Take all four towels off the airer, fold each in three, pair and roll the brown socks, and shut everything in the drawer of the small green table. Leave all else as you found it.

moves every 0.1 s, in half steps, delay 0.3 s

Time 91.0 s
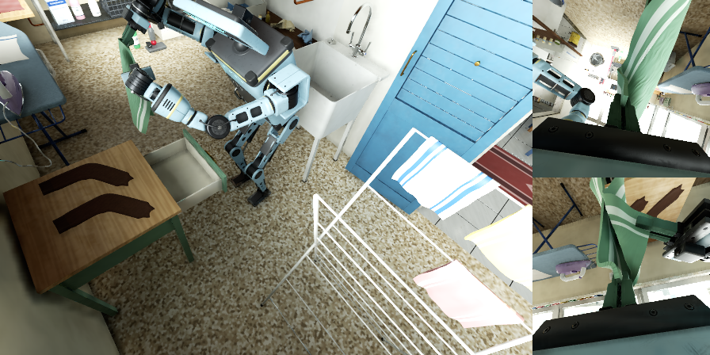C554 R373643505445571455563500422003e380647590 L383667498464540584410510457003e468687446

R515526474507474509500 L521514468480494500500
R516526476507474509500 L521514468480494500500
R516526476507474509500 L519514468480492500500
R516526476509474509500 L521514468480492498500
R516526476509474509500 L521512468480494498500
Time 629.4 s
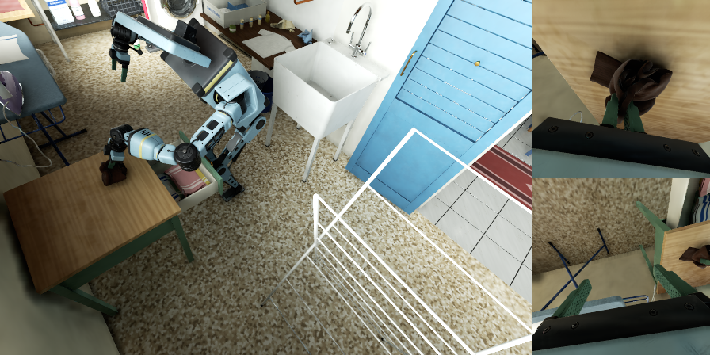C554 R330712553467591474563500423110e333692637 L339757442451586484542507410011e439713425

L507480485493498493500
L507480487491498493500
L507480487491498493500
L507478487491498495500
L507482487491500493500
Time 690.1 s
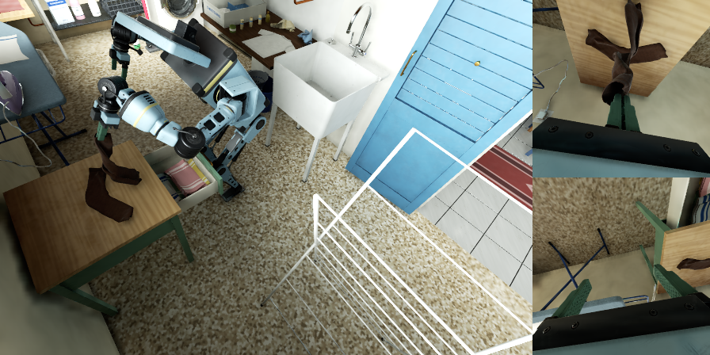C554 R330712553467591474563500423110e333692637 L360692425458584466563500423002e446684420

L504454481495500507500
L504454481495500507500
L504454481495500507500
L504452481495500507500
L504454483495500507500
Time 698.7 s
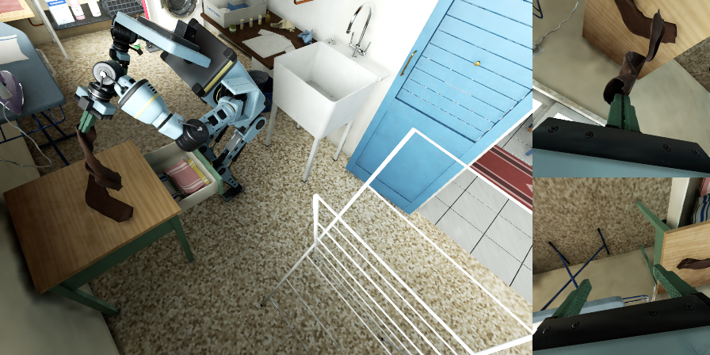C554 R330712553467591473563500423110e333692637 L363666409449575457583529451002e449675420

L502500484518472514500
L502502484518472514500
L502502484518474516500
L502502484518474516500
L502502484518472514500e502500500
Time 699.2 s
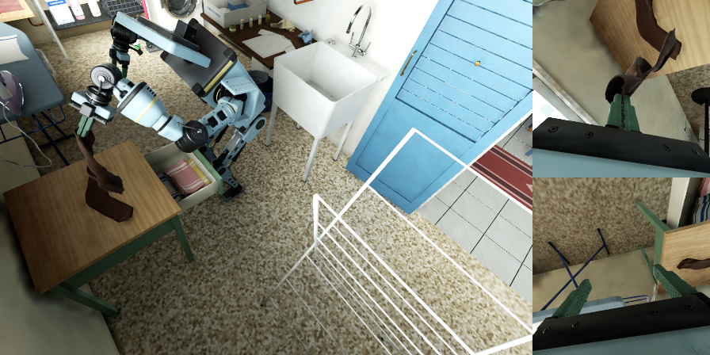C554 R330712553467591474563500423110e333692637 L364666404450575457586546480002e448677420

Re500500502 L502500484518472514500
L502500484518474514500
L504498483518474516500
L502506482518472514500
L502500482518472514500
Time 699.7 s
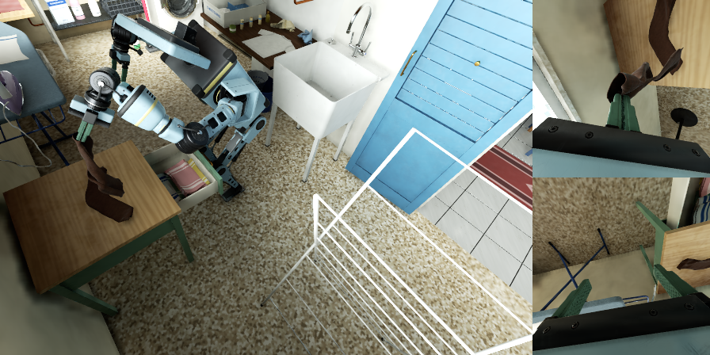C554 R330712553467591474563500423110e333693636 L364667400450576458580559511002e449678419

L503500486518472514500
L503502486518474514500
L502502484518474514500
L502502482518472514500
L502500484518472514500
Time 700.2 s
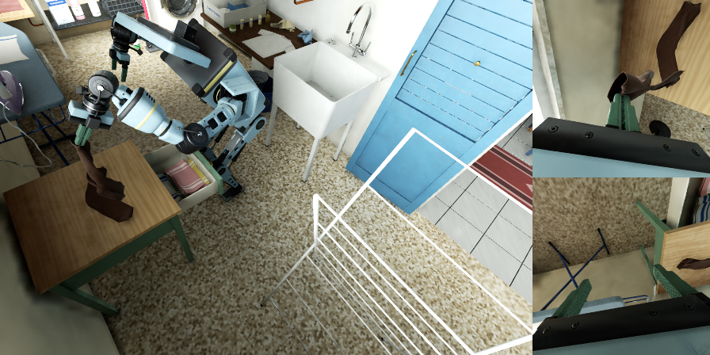C554 R330712553467591474563500423110e333692637 L365667395451576458565565540002e448679419

L503500486518472516500
L502500484518472516500
L502502484518474514500
L500502484518474514500
L500502484518472514500
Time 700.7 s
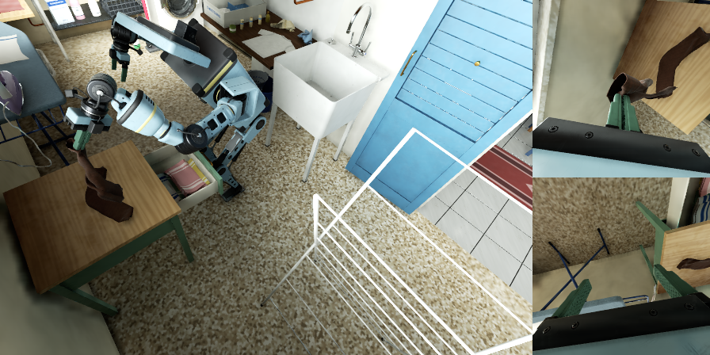C554 R330712553467591474563500423110e333692637 L366667391451576458542563565002e447680420

L502500484518472514500
L504500483518474514500
L502500484518474516500
L502502484518472516500
L503502486518474514500
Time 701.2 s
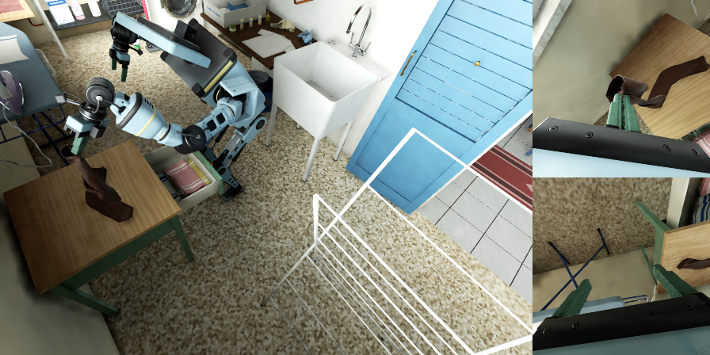C554 R330712553467591474563500423110e333692637 L366668387451577459515554583002e446681420

L501500490511484507500
hold
hold
hold
hold
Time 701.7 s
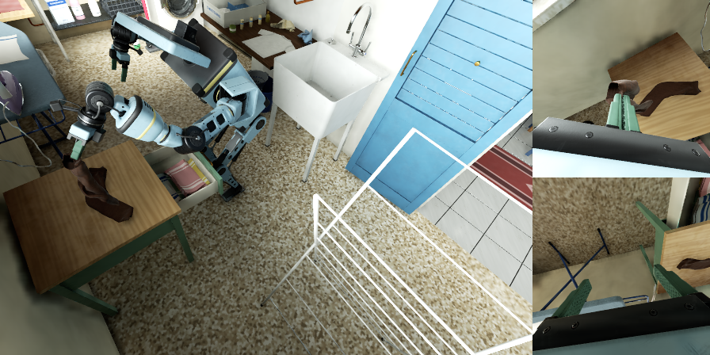C554 R330712553467591474563500423110e333692637 L367668383451577460490541591002e445682420

hold
hold
hold
hold
hold
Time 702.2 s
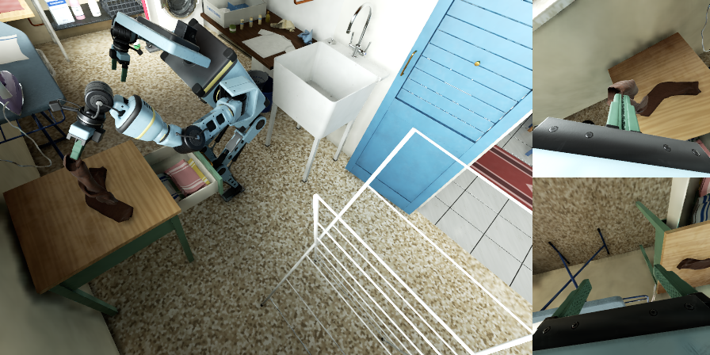C554 R330712553467591474563500423110e333692637 L367668383451577459490541590002e445682421

hold
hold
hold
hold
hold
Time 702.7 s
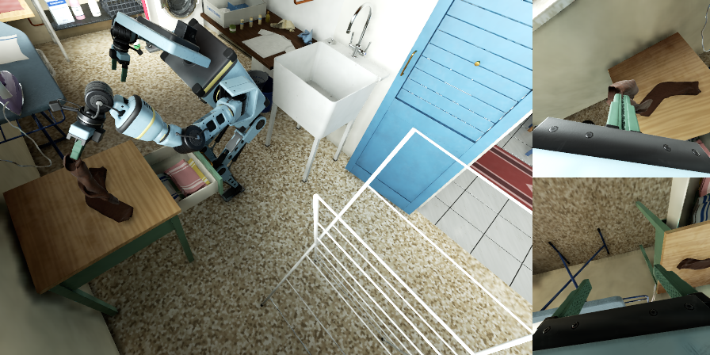C554 R330712553467591474563500423110e333692637 L367668383451577459490542590002e445682421

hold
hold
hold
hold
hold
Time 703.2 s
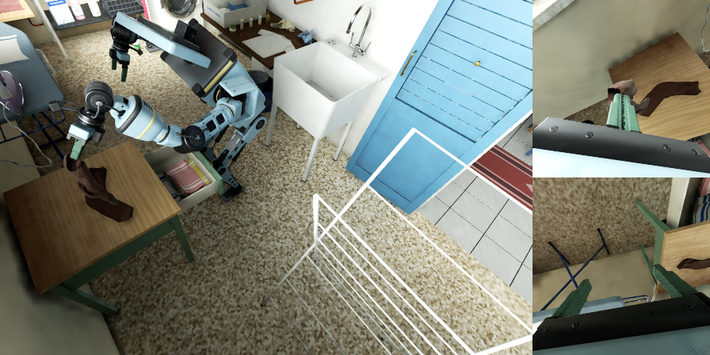C554 R330712553467591474563500423110e333692637 L367668383451577459490542590002e445682421

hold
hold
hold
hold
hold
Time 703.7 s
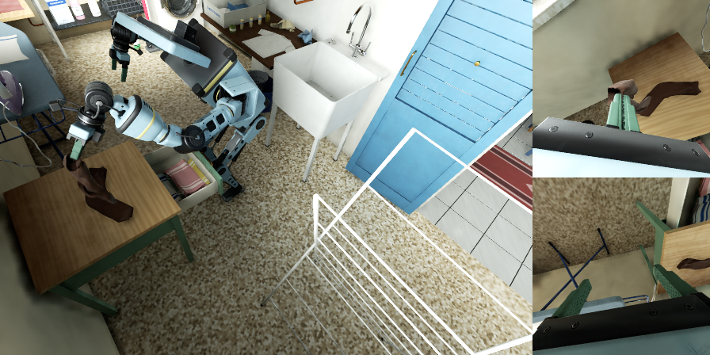C554 R330712553467591474563500423110e333692637 L367668383451577459490542590002e445682421

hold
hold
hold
L500500500496508496500
L502502498491516493500
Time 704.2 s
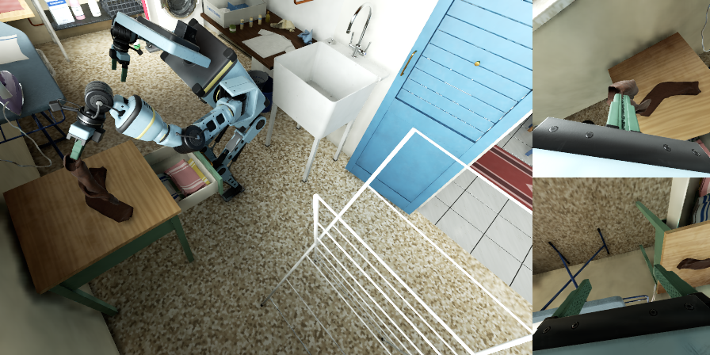C554 R330712553467591474563500423110e333692637 L367668383451577459490542590002e445682421

L504502498489518491500
L502504498487518491500
L502502500487520489500
L502502500489520489500
L502502498489518491500e514494495
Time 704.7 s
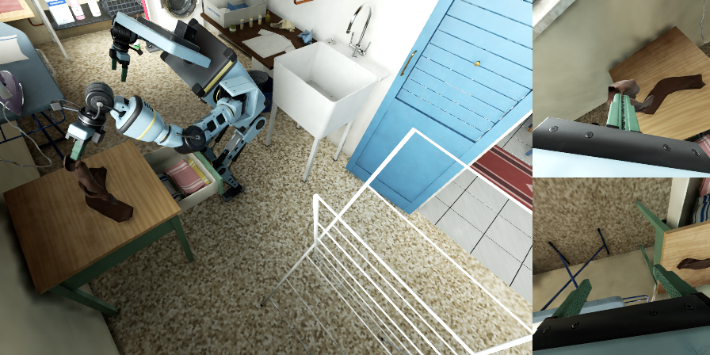C554 R330712553467591474563500423110e333692637 L367668382450577460500547588002e446682420

L502502498487518491500
L502500498487520489500
L502504500489520489500
L502504498489518491500
L502504498487518491500
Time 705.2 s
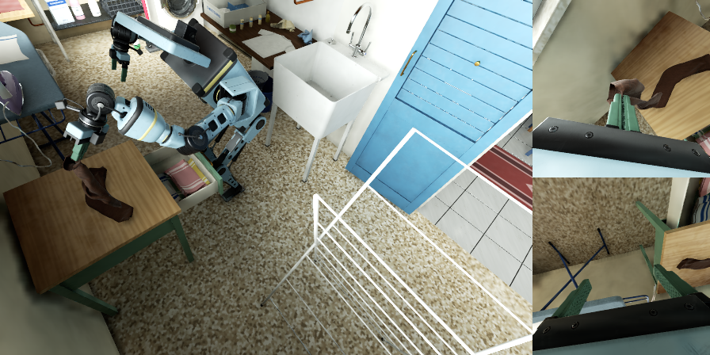C554 R330712553467591473563500423110e333692637 L368669382450576459520556580002e448681419

L502502498487520489500
L502502498487520489500
L502502498489520489500
L502502500489518491500
L502502500487518491500
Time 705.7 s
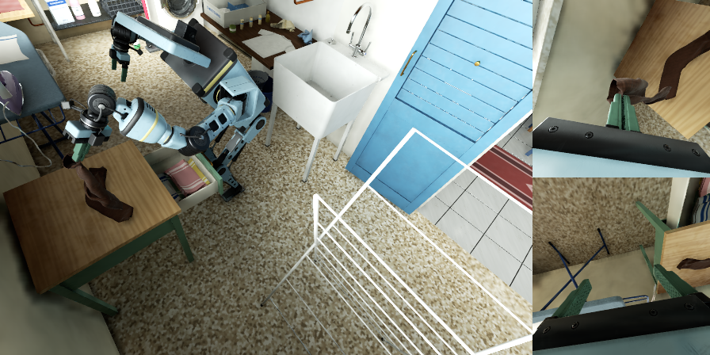C554 R330712553467591474563500423110e333692637 L368670381450577459539562568002e449681418

L502502498487520489500
L502502498489520489500
L502502498489518491500
L502504498487518491500
L502504498487520489500
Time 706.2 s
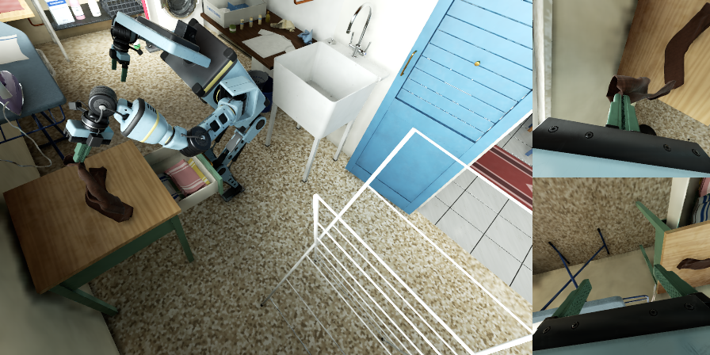C554 R330712553467591474563500423110e333692637 L368670381450576459556564552002e451681418

L502502500489520489500
L502500500489518489500
L502502498487518491500
L502502498487520491500
L502502498487520489500
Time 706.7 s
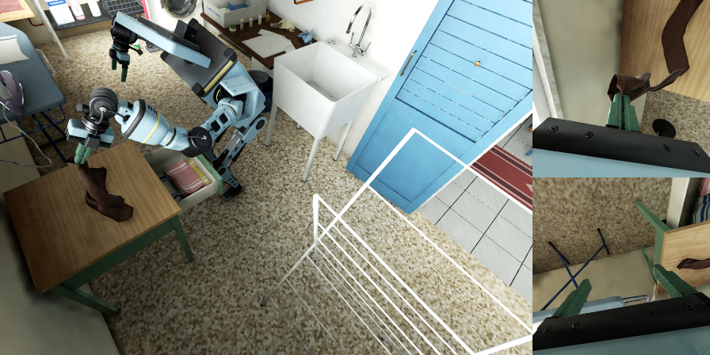C554 R330712553467591474563500423110e333692637 L369671381450577460570563533002e452681417

L502502500489518489500
L504504500489518489500
L504504498487520489500
L504504496487520491500
L502504498487520491500
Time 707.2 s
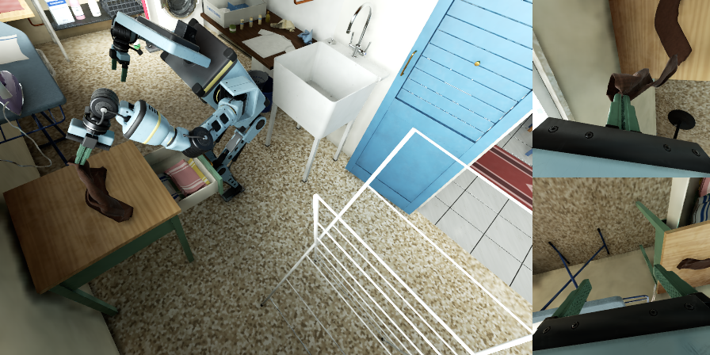C554 R330712553467591474563500423110e333692637 L369671380450577459580559513002e453681417

L502504500487520489500
L502504500489518489500
L504504498489518489500e510492499
L504504498487520489500
L504502498487520489500
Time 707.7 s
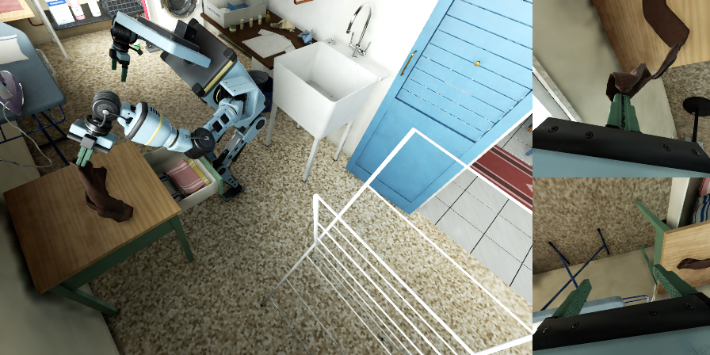C554 R330712553467591474563500423110e333692637 L370673380450576459585551491002e455681416

L502504498487520489500
L502504498487520491500
L502504500487520491500
L504504498489518489500
L504504498489518489500
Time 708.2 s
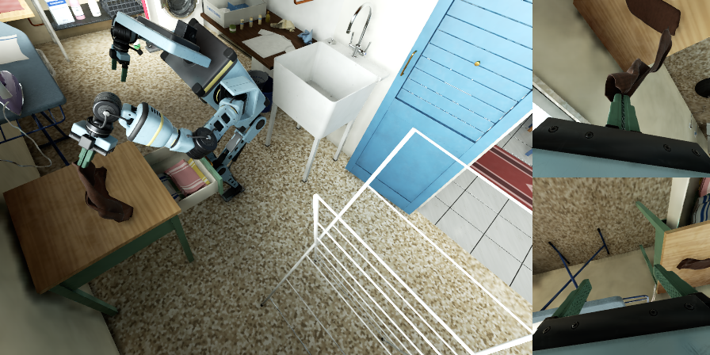C554 R330712553467591474563500423110e333692637 L371674379450577459586540469002e457680416

L502504498487520489500
L502504498487520489500
L504504498487520489500
L504502498487520489500
L502504500487518489500
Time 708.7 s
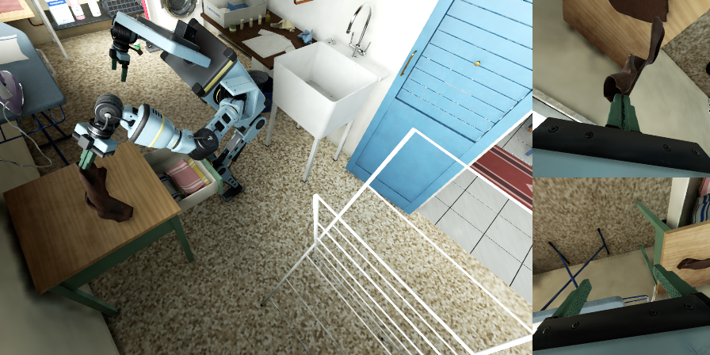C554 R330712553467591474563500423110e333692637 L372675379450576460582527450002e458681415

L502504500489518491500
L504504498489520491500
L504504496487520489500
L504504498487520489500
L502504498487520489500
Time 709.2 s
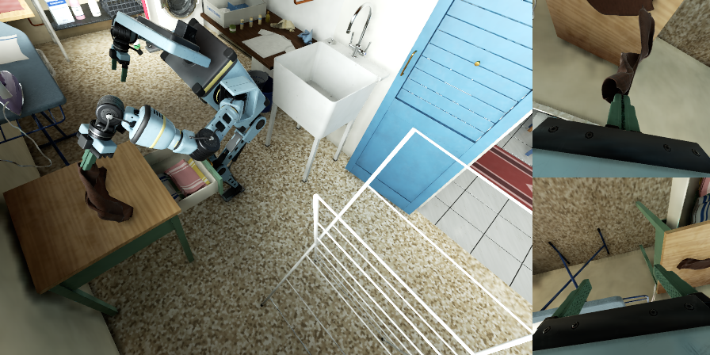C554 R330712553467591474563500423110e333692637 L372676378450576459574513433002e460681415

L502504498487518489500
L502504498487518489500
L504502500487520489500
L504502500489518491500
L502502500493512495500
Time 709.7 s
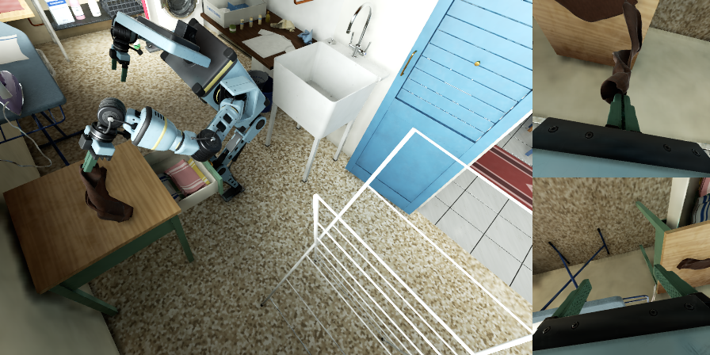C554 R330712553467591474563500423110e333692637 L373677377450577459560497420002e461681414

hold
hold
hold
hold
hold
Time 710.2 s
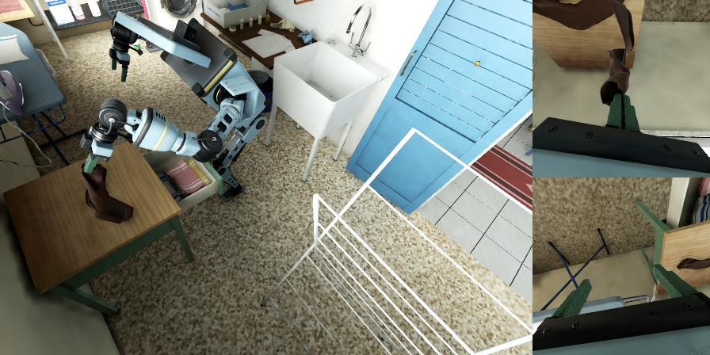C554 R330712553467591474563500423110e333692637 L374678377450576460549487414002e462681414

hold
hold
hold
hold
hold
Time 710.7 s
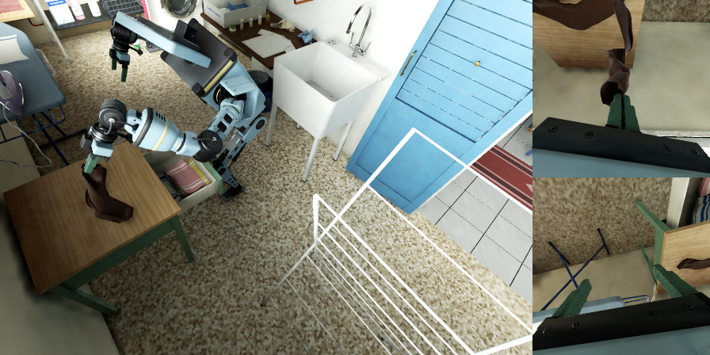C554 R330712553467591474563500423110e333692637 L374678377450576460549487414002e462682414

hold
hold
hold
hold
hold
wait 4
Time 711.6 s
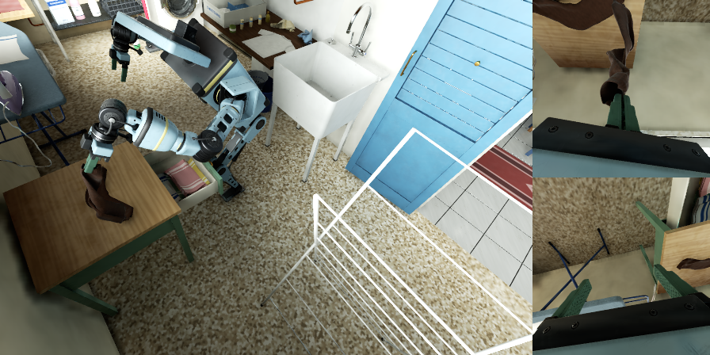C554 R330712553467591474563500423110e333692637 L374678377450576460549487414002e462682414

hold
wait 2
L498502500496506496500
L498504500491512493500
L498506500491514493500
L500506500491514493500
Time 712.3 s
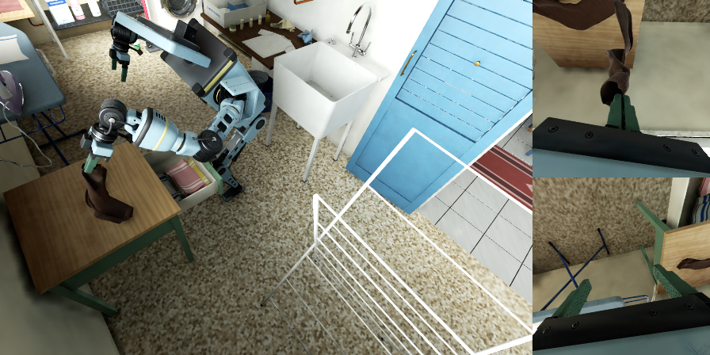C554 R330712553467591474563500423110e333692637 L374678377450576460549487414002e462682414

L500506498491514493500
L498506498491514491500e502494502
L498506500491514491500
L498504500489514493500
L498506500491514493500
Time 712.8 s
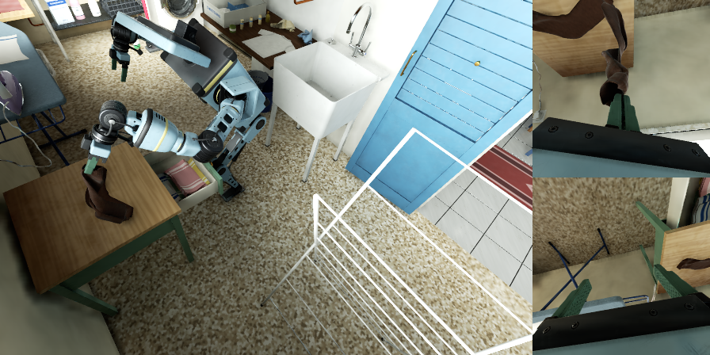C554 R330712553467591474563500423110e333692637 L373679377450577460536476410002e462682414

L498506500491514493500
L498506500491514493500
L498506500491512493500
L494512505493508495500
L491518509496506496500
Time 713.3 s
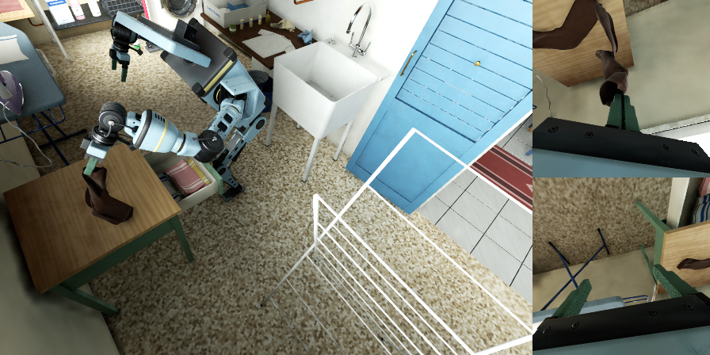C554 R330712553467591474563500423110e333692637 L373681377450577459522466409002e463681414

L489520509
L489520507
L489522507500502498500
L489522507
L487518509500500500500
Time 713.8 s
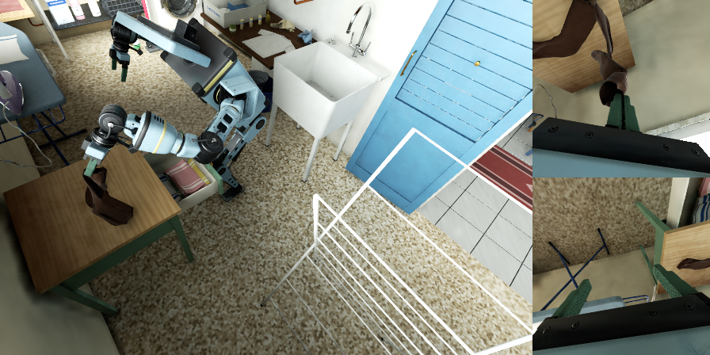C554 R330712553467591474563500423110e333692637 L371685379450577459515461409002e463683414

L487518511502498502500
L485516512504496502500
L483516512504496502500
L483516512504496502500
L483516512504494502500
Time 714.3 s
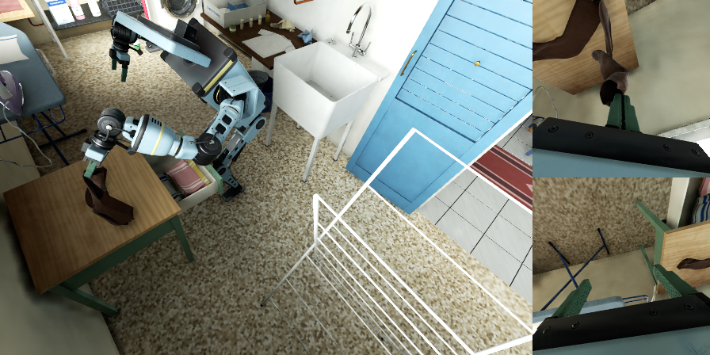C554 R330712553467591474563500423110e333692637 L367690381451577460515462409002e461686414

L485516512
L485518512504496502500
L483516512504496502500
L483516512504494502500e488498503
L483516512504494502500
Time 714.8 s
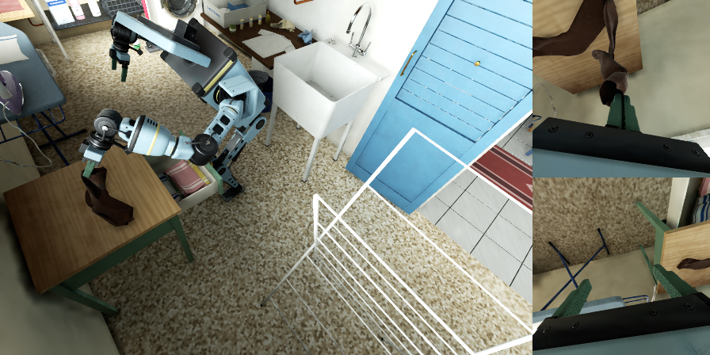C554 R330712553467591474563500423110e333692637 L363695384452578460520465408002e458688415

L485516512504496502500
L485516512504494502500
L483518512506490503500
L483518512508488503500
L485516510508488503500
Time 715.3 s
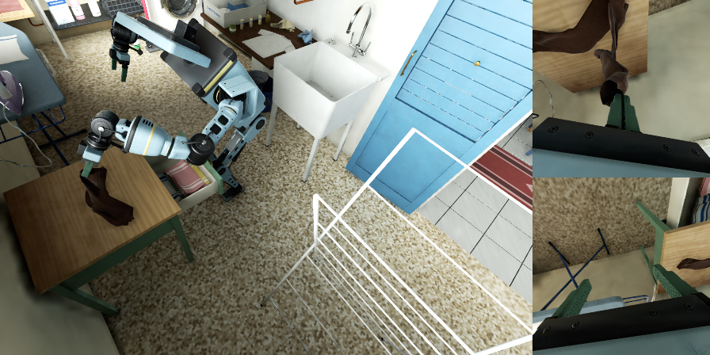C554 R330712553467591474563500423110e333692637 L359699387452579461525470408002e455689415

L485516510506490503500
L485518510507490505500
L483518510509488505500
L483516510508488503500
L483516512506490503500
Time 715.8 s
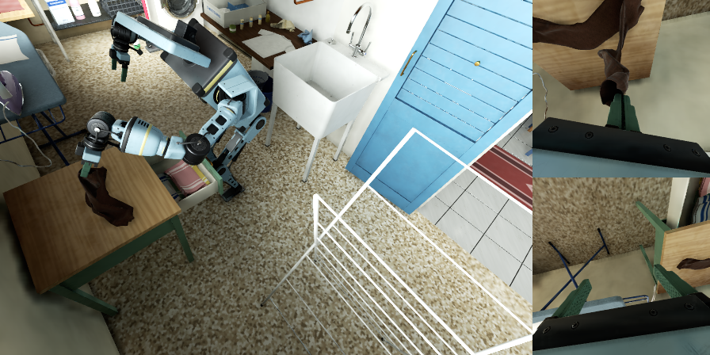C554 R330712553467591474563500423110e333692637 L354704390454580462535477409002e451691417

L485516510506490503500
L491510507
L496502502502498502500
L500500500
hold
